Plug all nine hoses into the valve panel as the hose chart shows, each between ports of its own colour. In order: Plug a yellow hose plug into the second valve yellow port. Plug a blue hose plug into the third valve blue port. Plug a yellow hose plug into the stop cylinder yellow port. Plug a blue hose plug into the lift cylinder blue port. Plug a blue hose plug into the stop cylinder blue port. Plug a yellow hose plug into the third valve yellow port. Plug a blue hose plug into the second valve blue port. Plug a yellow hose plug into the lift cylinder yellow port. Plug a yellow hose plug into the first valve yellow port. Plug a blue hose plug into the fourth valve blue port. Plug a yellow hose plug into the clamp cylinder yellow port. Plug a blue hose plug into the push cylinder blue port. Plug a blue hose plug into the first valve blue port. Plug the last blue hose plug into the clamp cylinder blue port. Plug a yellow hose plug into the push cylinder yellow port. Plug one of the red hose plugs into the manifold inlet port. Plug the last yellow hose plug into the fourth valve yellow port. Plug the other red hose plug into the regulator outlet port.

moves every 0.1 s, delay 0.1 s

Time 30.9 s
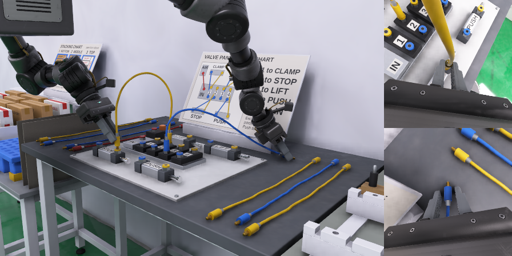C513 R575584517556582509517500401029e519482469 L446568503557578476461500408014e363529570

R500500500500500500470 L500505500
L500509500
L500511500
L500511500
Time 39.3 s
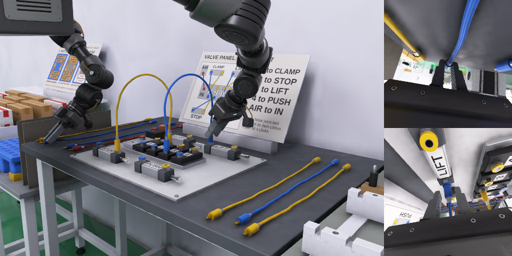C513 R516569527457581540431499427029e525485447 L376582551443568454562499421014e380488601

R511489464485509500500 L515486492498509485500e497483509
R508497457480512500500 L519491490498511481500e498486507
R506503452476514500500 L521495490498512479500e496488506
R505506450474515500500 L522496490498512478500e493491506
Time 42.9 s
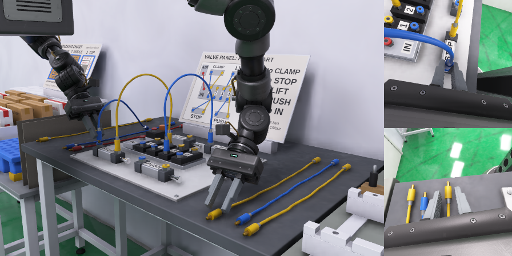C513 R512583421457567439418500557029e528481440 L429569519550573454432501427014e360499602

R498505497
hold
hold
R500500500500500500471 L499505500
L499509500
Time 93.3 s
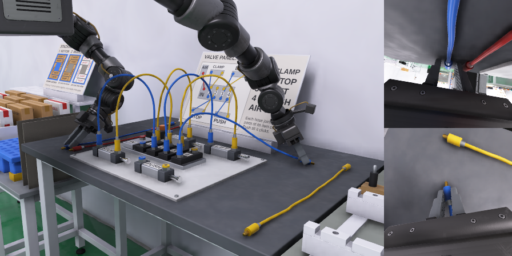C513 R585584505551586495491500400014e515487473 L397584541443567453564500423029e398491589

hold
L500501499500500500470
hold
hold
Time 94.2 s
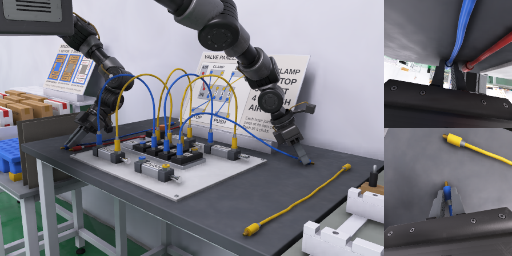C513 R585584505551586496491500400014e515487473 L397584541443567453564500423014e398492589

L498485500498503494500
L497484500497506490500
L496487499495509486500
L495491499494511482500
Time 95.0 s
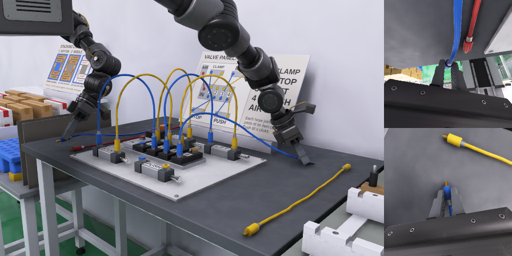C513 R585584505551586496491500400014e515487473 L394577540457579455544475414014e386484601

L501494497495512477500
L505493497496513476500
L513492497497513475500
L522491496497514474500
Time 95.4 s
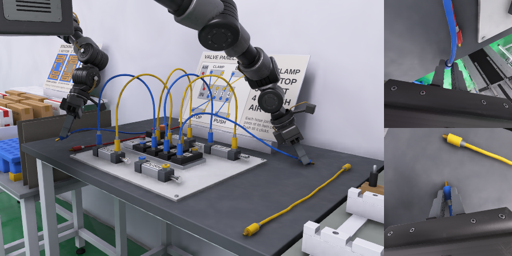C513 R585584505551586496491500400014e515487473 L394575539475586455519459411014e376481606

L532490495498514474500
L541489495498514473500
L549489494499513473500e501496501
L556488492500513472500
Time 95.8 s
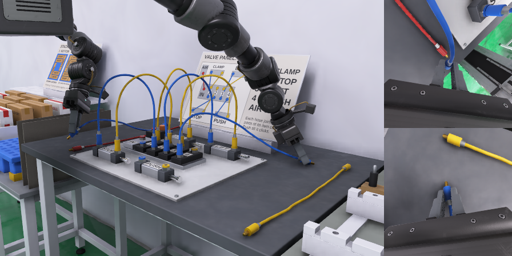C513 R585584505551586496491500400014e515487473 L405571537497589455487455412014e371479608

L560489490502513473500
L562489489503512473500
L562490486503512474500
L561491485504511475500e520510489
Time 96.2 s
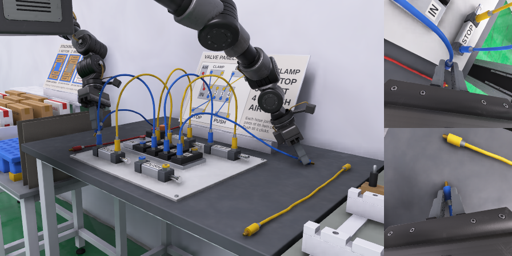C513 R585584505551586495491500400014e515487473 L427567534520587454456466417014e375480607

L558492482504510477500e522511487
L554493482505508479500e523511485
L548496481504507482500
L541500484504506484500
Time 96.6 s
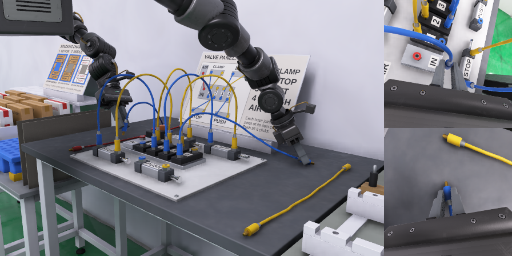C513 R585584505551586495491500400014e515487473 L450564527539579454438486423014e383483602

L527504488503504489500
L516505493502502493500
L506504496
hold
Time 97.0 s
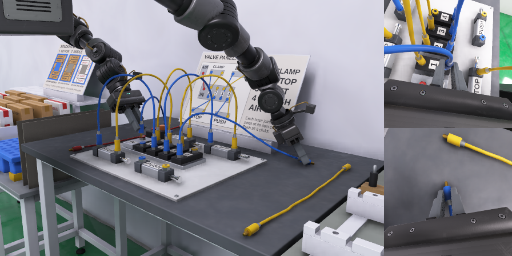C513 R585584505551586496491500400014e515487473 L461564522549574455432500427014e388488597

hold
L500501500
hold
hold
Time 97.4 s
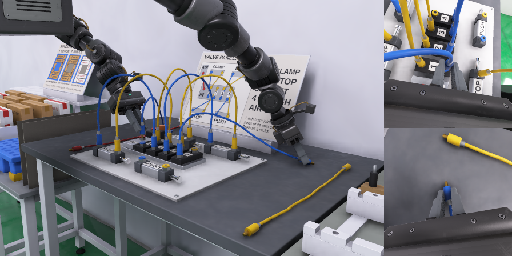C513 R585584505551586496491500400014e515487473 L462565522550574454432501427014e388489597

hold
L500503500
L500506500501500500500
L500508500
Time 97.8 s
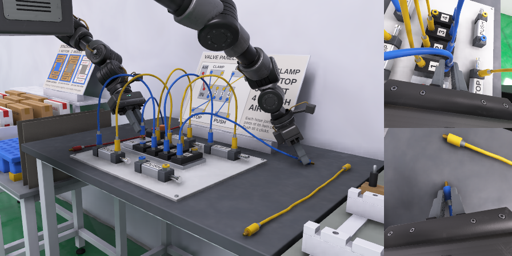C513 R585584505551586496491500400014e515487473 L462565522550574454432501427014e388489597

L500508500
L500507501
L500506500
hold
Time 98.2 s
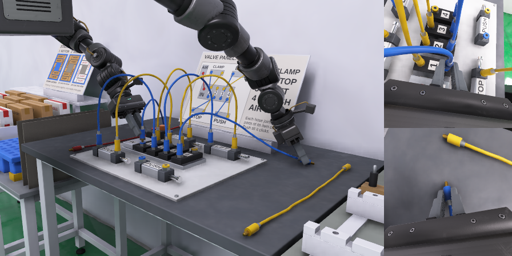C513 R585584505551586496491500400014e515487473 L462568522550574455432501427014e388491596

L500503500
hold
hold
hold
L500505500
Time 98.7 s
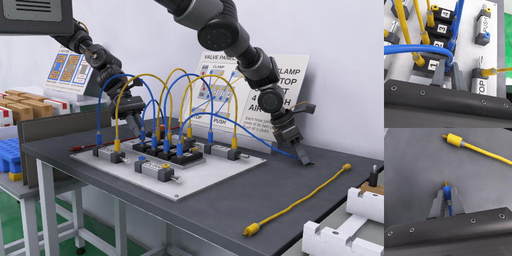C513 R585584505551586496491500400014e515487473 L462569522550574455432501427014e388492595

L500508500
L500511500
L500511500
L500512500
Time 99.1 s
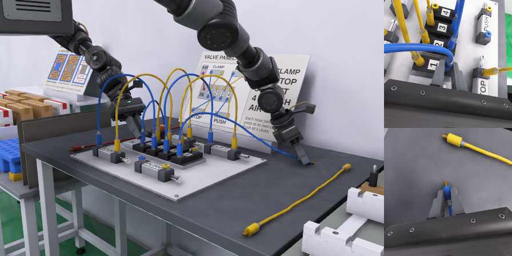C513 R585584505551586496491500400014e515487473 L462570522550574455432501427014e388493595

R501501500 L500513500e504504496
hold
hold
L500506500
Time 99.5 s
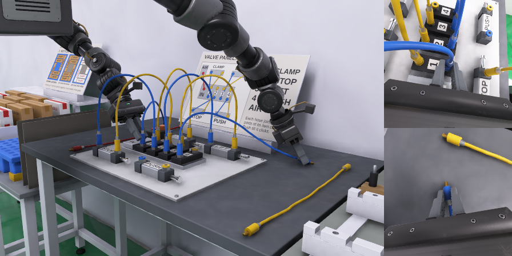C513 R585584505551586496491500400014e515487473 L462571522550573454432501427014e388493595

L500503500
L500500500
L500498500
hold
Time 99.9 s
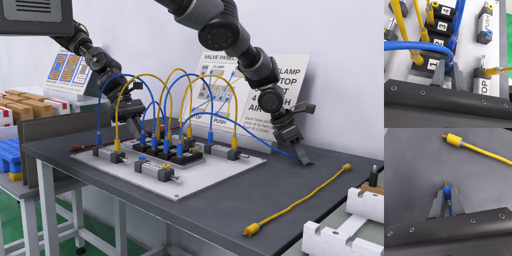C513 R585584505551586495491500400014e515487473 L462571522550574455432501427014e388493595

hold
hold
hold
hold
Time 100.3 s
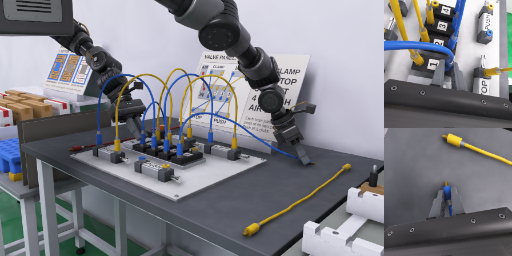C513 R585584505551586495491500400014e515487473 L462571522549574455432501427014e389493595

L500498500500500500515
hold
hold
hold
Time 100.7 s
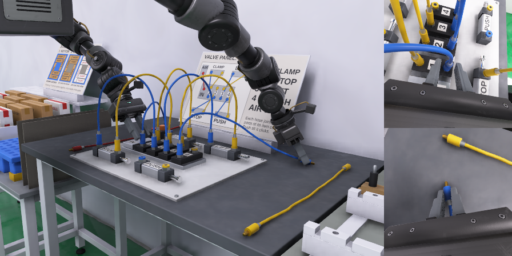C513 R585584505551586496491500400014e515487473 L462571522549574455432501427029e389492595

R499500500 L499500501
R498496500500500501500 L497496504
R494491499501501502500 L494491508501501500500
R483483495504503506500 L490486518504502501500
R467479492507506510500 L488484528507504502500
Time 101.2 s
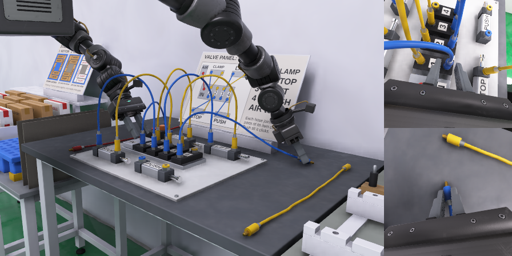C513 R584583505550586496490500400014e517485471 L461569523549575455432501427029e387491596

R448479487511509515500 L491488540513507505500
R434481485513510519500 L494495549517510507500e513459510
R427483482515511521500 L498500556521512508500e521457504
R426485483515511522500 L500502559523513509500
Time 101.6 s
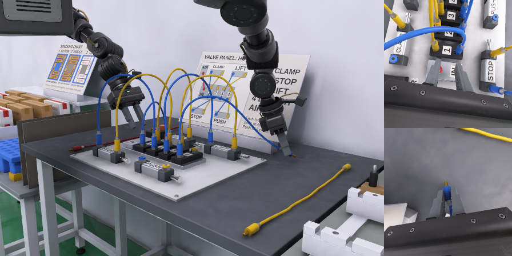C513 R567575501535594503480511403014e528473452 L458565537542583463426508434029e388479602

R425487482514511522500e508491443 L501502563525513510500
R426487484514511522500 L501502565526513511500
R426488485513511521500 L503502565526514512500
R425489485513512522500 L506502565526514512500
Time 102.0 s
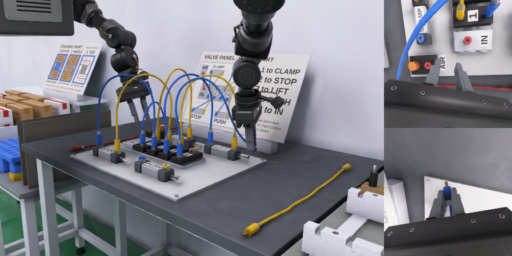C513 R539570495511598518462521410014e532469430 L458566560527595485414517451029e397465600

R424491485512512522500 L510503563526514512500e533490476
R424493486511512523500 L514503562525514512500e531503474
R426494489510511522500 L518503560525514513500e530515470
R428495490509511521500 L521505559525513513500e532522463
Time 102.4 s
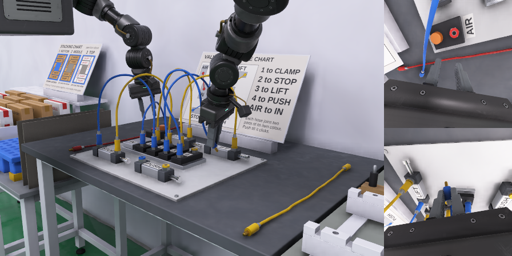C513 R511566490489593534442521421014e529471413 L462566585512598514405515474029e408460592

R431494491507511521500 L522506554524513512500e532530459
R432494492506510521500 L523507548523512511500e528534454
R435497493506510520500 L516507535517509508500e521534462
R440500494505509518500 L510506522512506505500e512525472
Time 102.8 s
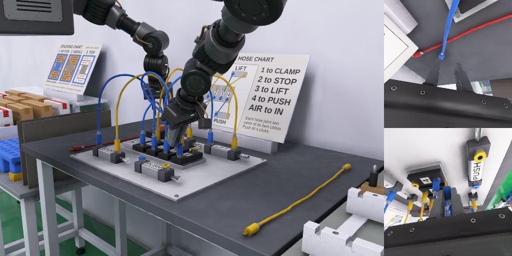C513 R484564487470584545427511432014e526476404 L470568606502591542400505494029e419470578

R456503495503507513500 L504504511e505515486
R473504497502504508500
R488504499 L501501501501500500500
L501501500
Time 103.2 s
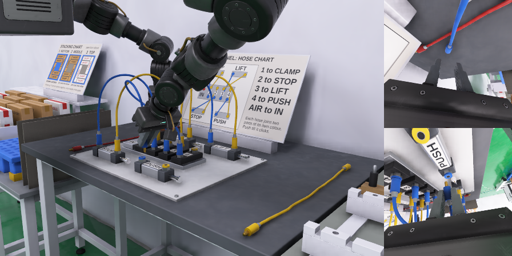C513 R467564485461575553420500440014e522482400 L473570612500586551400500499029e422477571

hold
hold
hold
hold
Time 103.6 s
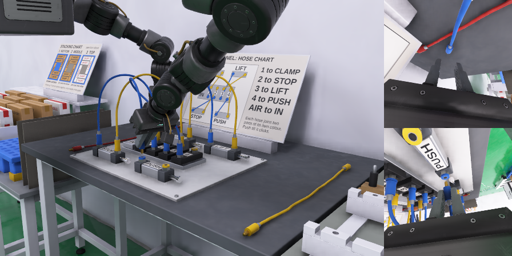C513 R466565485460575553420500440014e522483400 L473570612500586551400500499029e423477570

hold
hold
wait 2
R499503500 L500505501
R499506500 L500512501
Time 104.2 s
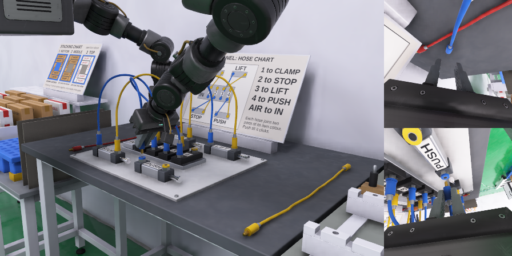C513 R466565485460575553420500440014e522483400 L473570612500586551400500499029e423477570

R500507500 L501521502499500500500
R500506500 L502524504499501500500e505532466
R500505500 L507520503499502498500e504529467
R500504500 L502515503500501499500e501519480
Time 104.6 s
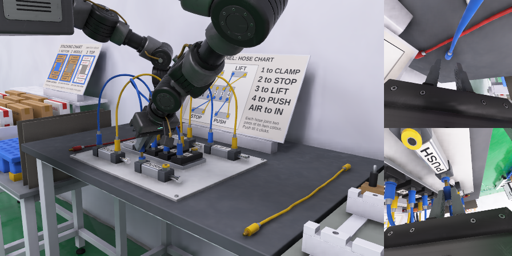C513 R466567485460575553420500440014e522484401 L474576613500586551400500500029e424485562

R500503500 L498513504501500500500e496510499
R500503501499500500500 L494513505500499502500e490507513
R500503501499500500500 L497511505500499501500e489507513
L500508505
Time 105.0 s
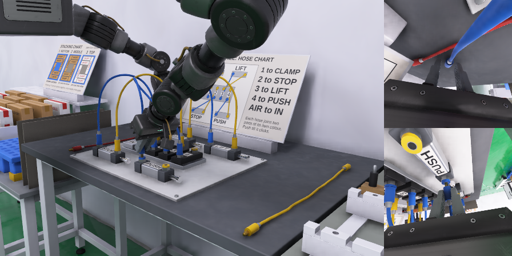C513 R466569485460575553420500440014e521485401 L474582614500586550400500501029e423490559

L501506503
hold
L501501501
hold
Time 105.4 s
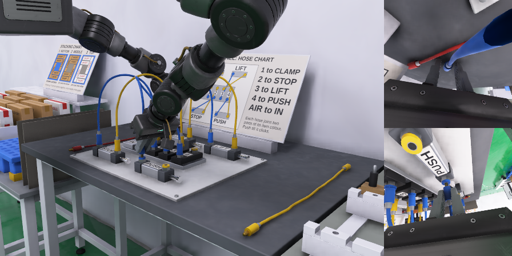C513 R466569485460575553420499440014e521485401 L473585615500586550400500500029e421492561

hold
hold
R499505500 L500500500500500500470
R499508500
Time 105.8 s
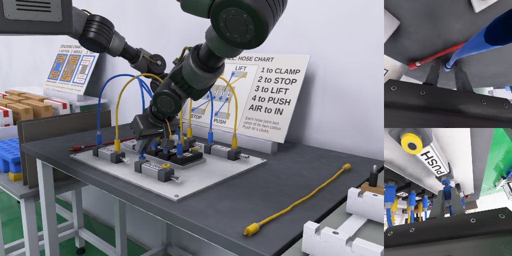C513 R466569485460575553420499440014e521485401 L473585615500586550400500500029e421492561

R499511500
R499511500
R499512500
R499512500
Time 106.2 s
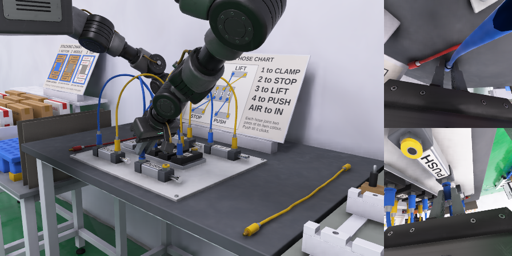C513 R466570485460574553420500440014e521486401 L473584615500586550400500500014e421492561

R499510500
R499509500
R499506500
R499503500
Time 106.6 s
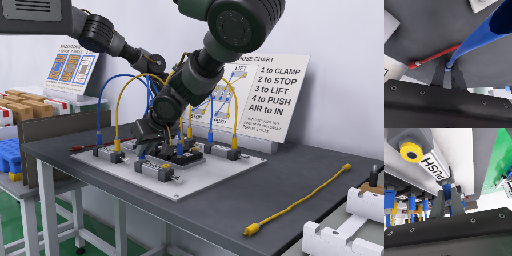C513 R466571485459574554420500440014e521486401 L473584615500586550400500500014e421492561

R499500500
R499499500
R499498500
hold
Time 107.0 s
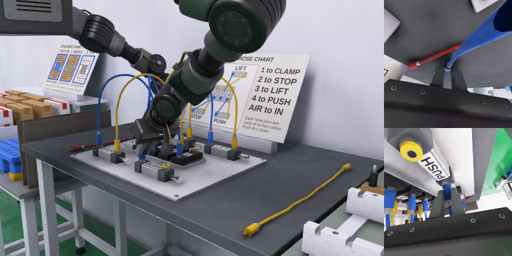C513 R466571485460575553420500440014e521486401 L473585615500586550400500500014e421492561

hold
hold
hold
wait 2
R499498500500500500515
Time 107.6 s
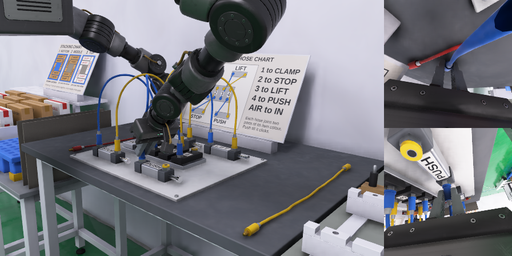C513 R466571485460575553420499440014e521486402 L474585615500586550400500500014e421492561

hold
hold
hold
R502498498 L501497500500500499500
